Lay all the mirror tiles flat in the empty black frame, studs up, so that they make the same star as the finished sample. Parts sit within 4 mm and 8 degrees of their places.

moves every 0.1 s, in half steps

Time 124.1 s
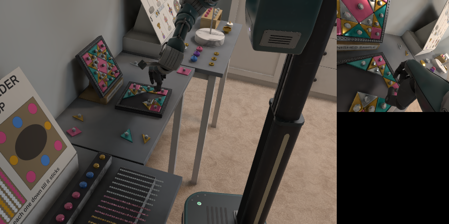C536 R501697556498600504460496592014t517526606i517567608m507543573r490540562l478540556e536623604

R476490421502436501500r500500502l501500502e464490478
R474492421501434503500r500500502l501500502e462486477
R472494420499434502500r500500502e467484481
R472496420500434500500r500500502e469482482
R475496419500434500500m500500501l500499501e468480479
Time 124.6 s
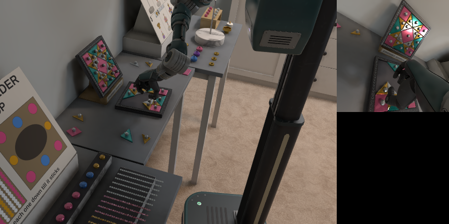C536 R494696536496600503415495553014t517526606i518567608m507543574r490540565l479540559e527620598

R475498419500436500500e469478482
R474500421497436501500e471478483
R472502420497434501500e471476481
R472502420498434499500e470474478
R473504418500434500500e468474473
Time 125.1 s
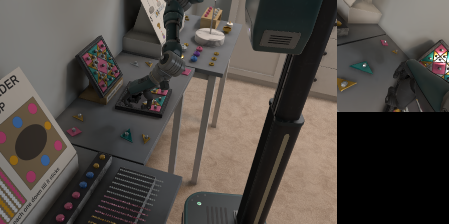C536 R486696514495600500400495496014t517526606i518567608m507543574r490540566l479539560e518614591

R475506419499434502500e466474468
R474506421497436501500e465472465
R476510430498444499500e469476462
R481518444498456499500e477486464
R489534465498474499500e491508472
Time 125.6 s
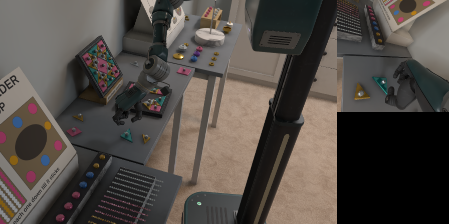C536 R480699496496600498416495446014t517526606i518567608m507543574r490540566l479539560e510608581

R496544485498488499500e502524481
R502532496e506520492
R503510499e503508497
hold
hold
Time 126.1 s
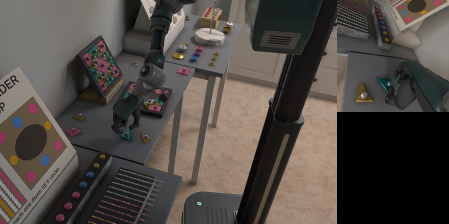C536 R479705494496600497419495441014t517526606i518567608m507543574r490540566l479539560e510612579

R502512496t500503500i500497500
R502524496t500505500i500495500
R502522496i500495500
R501512498t500503500i501495500
Rt500502500i501495500
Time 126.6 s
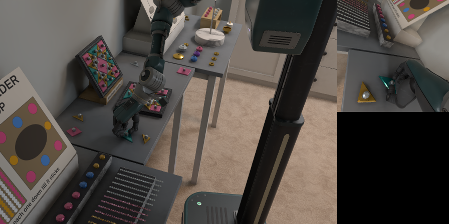C536 R479709494496600497419495441006t517531606i518561608m507543574r490540566l479539560e511615577

Rt500502500i501495500
Rt500503500i500495500
Rt500503500
Rt500501499i500498498m500500499l500500499
R501500498t501502498i501496497m500500497r500500497l501500497
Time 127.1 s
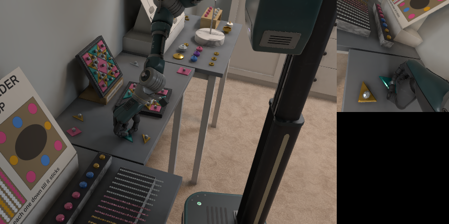C536 R479709494496600497419495441002t517533607i518557608m507543574r490540566l479539559e511615577

hold
Rt501504498i501495498m500500497l501501497
Rm500500497r500500497l500500497
Rt500503499m500500497
Rm500500497r499500497l500500498
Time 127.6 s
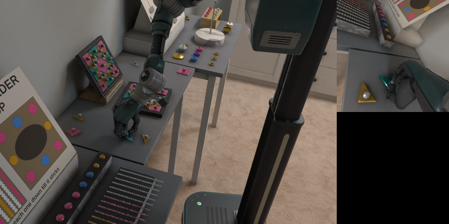C536 R479710494496600497419495441001t518534606i519557608m507543569r491540561l479539555e511615577

hold
R503484499m500500497r500501498l500501498
R503456499e489470510
R503440503500508500500e488462517
R505448513500520500500m500501498r499501499l500501499e497476521
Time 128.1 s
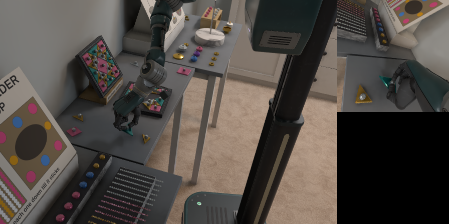C536 R480701494496600497417495445001t518534606i519557608m507544566r490541558l479540553e510610580

R508464526500536500500e510498522
R512480538502552501500e518518519
R515490546502562501500e522532514
R514496548500566500500e520534509
R513498550500566500500e518530504
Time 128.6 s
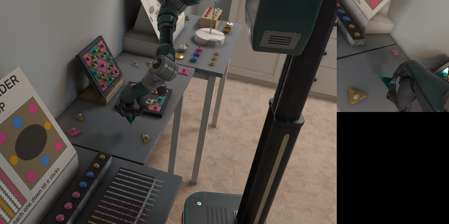C536 R482697506495600499400495492002t518534606i519556608m507545564r490542558l478541552e514614584

R513498550503568499500
R514498548503568499500
R515500546503568499500
R514502548502568501500e515530491
R514502548500568500500e514526493
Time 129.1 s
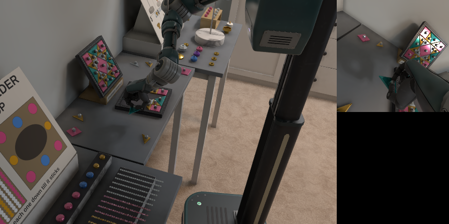C536 R485696519495600502414495551002t518534606i519556608m507545564r490542558l478541552e519623584

R512502547500566500500e516526494
R514504548503566499500e518528493
R515506546503568499500e518528493
R513506545501568498500e519526495
R511506544500562500500e518520499
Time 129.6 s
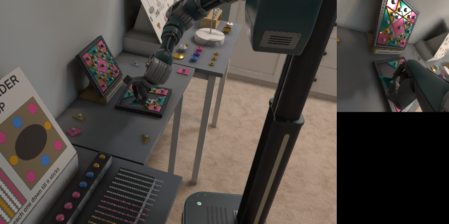C536 R488697532498600504459496591002t518534606i519556608m507545564r490542558l478541552e524630583

R510506537502552501500
R508508526503538499500
R504512511501520498500
R501512503
hold
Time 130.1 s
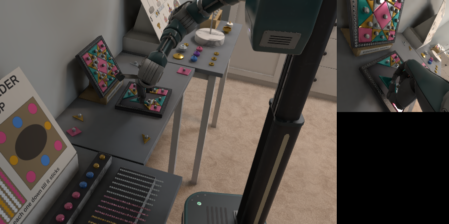C536 R489700537499600505481495598002t518534606i519556608m507545564r490542558l478541552e527633582

hold
hold
R503514497
R502526496
R503528497
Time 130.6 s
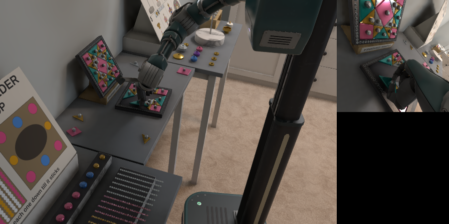C536 R490704537499600505481495598002t518534606i519556608m507545564r490542558l478541552e527634581

R502520496
R505512493
R506504492
R505502493
R502504496
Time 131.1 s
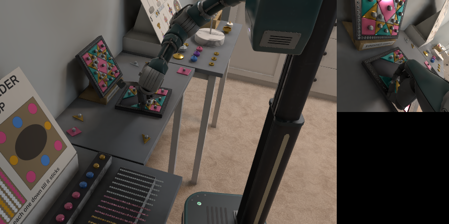C536 R490706536499600505481495598002t518534606i519556608m507545564r490542558l478541552e528636580

Rt499503498r500501499
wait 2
Rt500501499i501497499
R503498499t501500500i500499500r500499500
Rt500499500i500501500
R501498498t500498500i500502500
R501496498t500497500i500502500
R501492498t500497500i500503500
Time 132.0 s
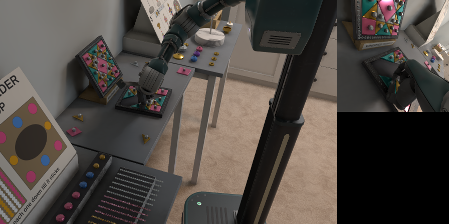C536 R490706536499600505481495598005t518532606i519559609m507545564r490541557l478541552e528636580

R503478499t499493500i498509499m500499504r500500503l500499502
R499464497t500496500m500500506r500499504l501498503
R482460486500490500500t500498500i499505499m500500506l501499505e478478499
R461464470500478500500i500501500m499500506r500498504
R432474446500466500500l500500503
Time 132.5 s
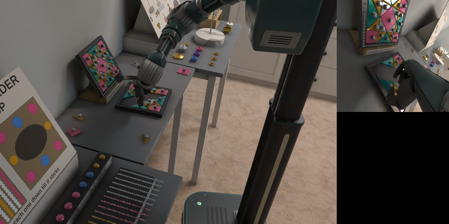C536 R486698533499600505473495596014t518526606i517567608m507544571r490540562l479539557e524632580

R412482433500456500500r500500502
R400488425499450502500m500500501r500500502l500500502e451466448
R397492426499448502500e454464447
R397496426499448502500r500500502e461468444
R398500424499446502500m500500501r500501501e470472439
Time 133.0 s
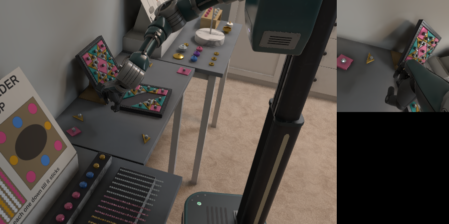C536 R460696515498600504435495576014t518527606i517567608m506544574r490539565l478539559e513624565

R398504424499446502500e474476434
R402508426499448502500e480480428
R411514434498456504500
R428520446498464504500
R459534469499478502500e514520443
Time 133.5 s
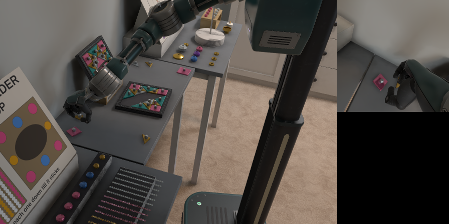C536 R436699497496600503410495543014t518527606i517567608m506543574r490540566l478539559e509620546

R486544487499490502500
R501534498
R502512501
hold
hold
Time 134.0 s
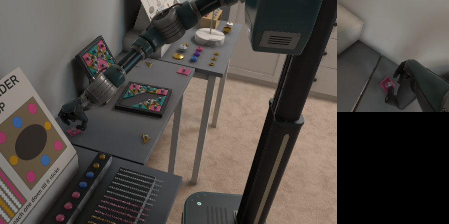C536 R434705495496600502408495539014t518527606i517567608m506543574r490540566l478539559e511623541

hold
R503500499
R503506499t500505500i501495500
R501518498
R499524497i500495500
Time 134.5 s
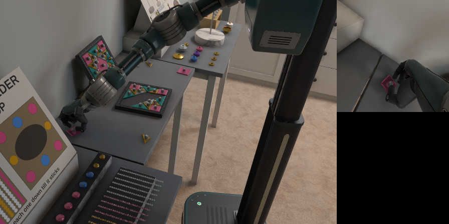C536 R433708496496600502408495539008t518531607i518563608m506543574r490540566l478539559e512624540

R501516498t500502500i500495500
R503506499i500495500
Rt500502500i501495500
R503500499t500503500i501495500
Rt500504500i500497500
Rt500500499i500498499m500500499
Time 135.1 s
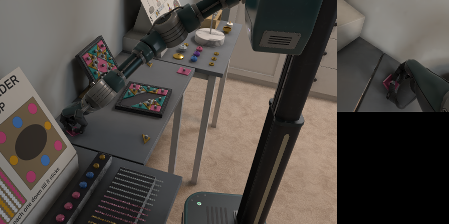C536 R433709495495600502408495539002t517534607i518557609m506543574r490540566l478539559e513625537

Rt501502498i501496497m500500497r500500497l501500498
Ri501496497
Rt500504498m500500497r500500497l501500497
Rm500500497r500500497
Ri501496498m500500497l500500498
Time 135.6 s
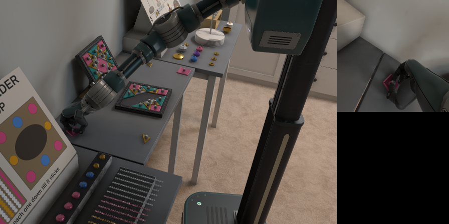C536 R433710495495600502408495539001t518534606i519557608m506544570r490540562l479539556e513625537

Rt500503499m500500497r500500497l500500498
hold
Ri500495498m500500497r500501498l500501498
R504498500
hold
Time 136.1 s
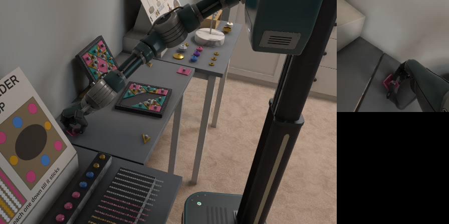C536 R433709495495600502408495539001t518534606i518557608m506544566r490541559l479540553e513625537

Rm500501499r500501499l500501499
hold
hold
R503470499r499501499
R505442502
R514436517500494500500
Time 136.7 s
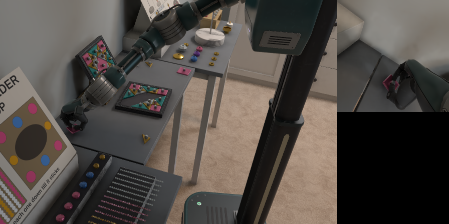C536 R434704495495600502408495539002t518534606i518557608m506545565r490542558l478541553e511623542

R533452534500488500500
R554468557500480500500e500486623
R569480572500472500500e514484637
R579490583500470500500e528484639
R582496582501468498500e538484631
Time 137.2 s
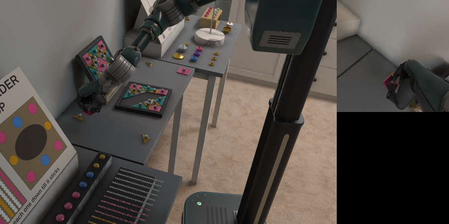C536 R447696511494600501402494521002t518534606i518557608m506545565r489542557l478541553e513619574

R580500581501468498500e545480621
R578502580501470498500e553476613
R580506581499470497500e561474605
R579510579498470499500e565472596
R570512570500472500500
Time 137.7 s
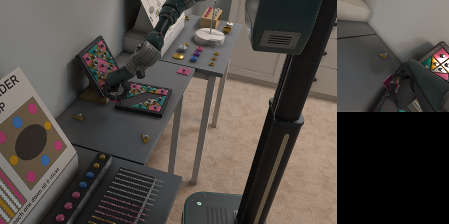C536 R468697532495600500400495493002t518534606i518557608m506545565r489542557l478541553e527613603

R555512555500478500500
R532514532500488500500
R515516511
R504510500501498498500
hold
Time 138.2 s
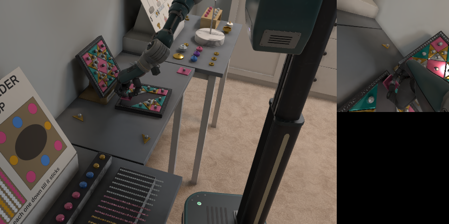C536 R475700541495600499402495482002t518534606i518557608m506545565r489542557l478541553e534612611

hold
hold
R501514498
R499526497
R502528496
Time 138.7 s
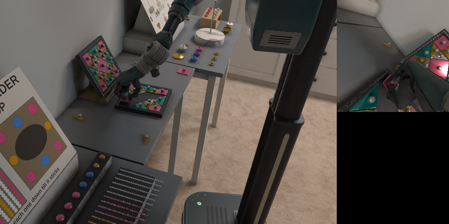C536 R475703541496600499402495482002t518534606i518557608m506545565r489542557l478541553e534613610

R502520496
R499512497
R495506496
hold
R500504496
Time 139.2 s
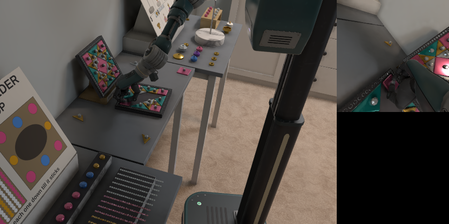C536 R474707540495600499402495482002t518534606i518557608m506545565r489542557l478541553e534615608

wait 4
R501498498t500502499i501496498
Rt500501500i500499500
Rt500499500i500501500
R503496499t500498500
Rt500498500i500502500
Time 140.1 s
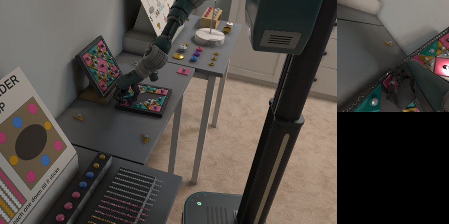C536 R474706540495600499402495482004t518532607i518558608m506545565r489542557l478541553e534616608

R501492498t500497500i500502499e497490503
R501478498t500495501i499507500m500500501r500500501l500499501e495482507
R502462495500498500500t500495500i499508500m500499505r500500503e497478512
R512460477500494500500t500497500i499506500m500499507r500499504l501498503e495482507
R522464455500488500500m500500506r500500504l501498503e490490498
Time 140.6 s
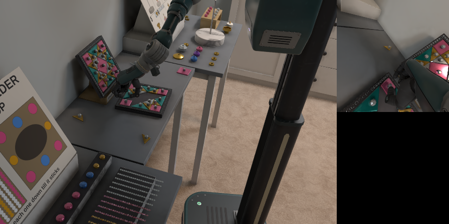C536 R476699537495600499402495479014t518526607i517566608m506543571r490541561l478540555e533612609

R538474425500480500500m500500504r500500503l501498503e481502483
R547484403502474501500m500500503r500500502l501499502e473514468
R551492389502472501500r500500502l500500502e466520454
R552496387500472500500r500500502e466524448
R554502388500470500500l500500501e467526442
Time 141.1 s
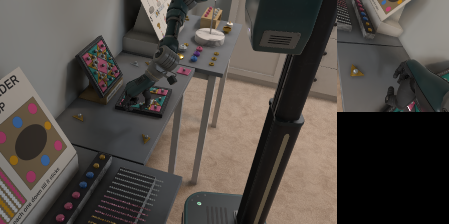C536 R488696511495600498410495457014t518526607i517567608m506543574r490541564l478538558e526615600

R555508391500470500500r500499501l500501501e468528438
R546514405500474500500e475528439
R537522422500480500500r500499501e484526447
R523534453498488499500l501500501e496526463
R511542481e504524480
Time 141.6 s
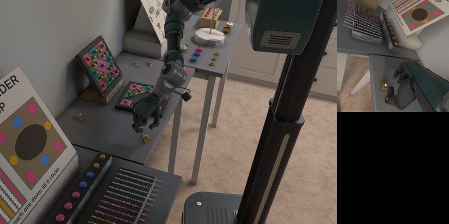C536 R497703492496600497419495441014t518526607i517567608m506543574r490540566l479539559e520623586

R503532497500500500500
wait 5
R501500498
hold
hold
R502512496t500503500i501497500
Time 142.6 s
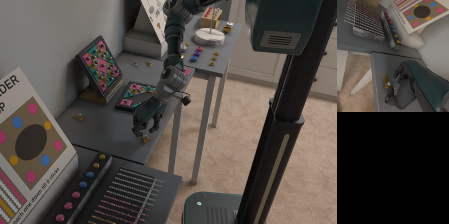C536 R497705492496600497419495442014t518526607i517567608m506543574r490540566l479539560e521625584

R501524494t500506500i501495500
R502522496i501495500
R502512496i500495500
Ri500495500
Rt499501500i500495500
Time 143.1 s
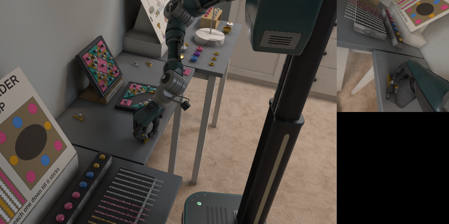C536 R497709491496600497419495442004t518532607i518559608m506543574r490540566l479539560e522627583

Rt500502500i501495500
Rt500503499i501494499
Rt500501498i500498498
Rt500503497i500497497m500500497r500500497l500500498
hold
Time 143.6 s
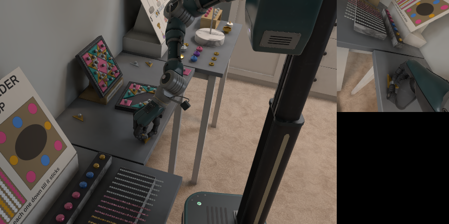C536 R497709491496600497419495442002t517534606i518557608m506544573r490540564l479539559e522627583

Rt501504499i501496499m500500497r500500497l501500497
Ri501495498m500500497r500500497l501501497
Rm500500497
R501496498m500500497r500500497l500500498
R503472499m500500497r500501497l500500498
